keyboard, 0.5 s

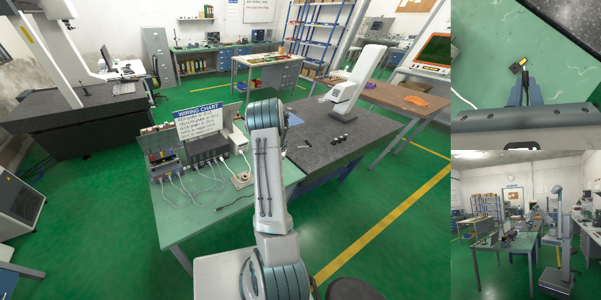R 286 664 659, 16 90 40, 93 -1 -36, 11. Base. Head -10 42. Camera 748, 0 67 74, 100 0 0

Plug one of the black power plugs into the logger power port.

> a52 f6 w38 q20 x11
